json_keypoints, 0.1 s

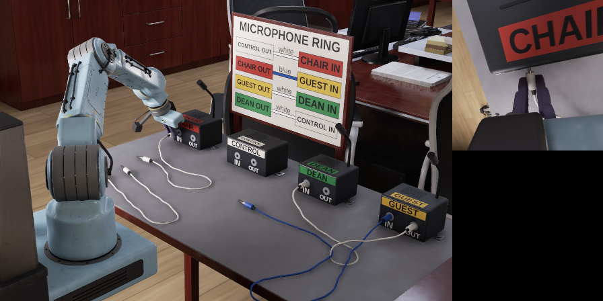R 663 402 45, 42 -1 -91, -2 -100 0, 12. Base. Camera -640 -1116 814, 66 64 -39, 70 -71 1
{"arm": {"points": [612.2, 402.9, 153.3, 663.3, 418.1, 44.6, 662.8, 386.2, 44.6]}, "base": [0.0, 0.0, 0.000]}

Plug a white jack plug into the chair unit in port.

{"arm": {"points": [619.9, 402.6, 152.9, 671.6, 412.3, 44.5, 671.4, 391.8, 44.5]}}
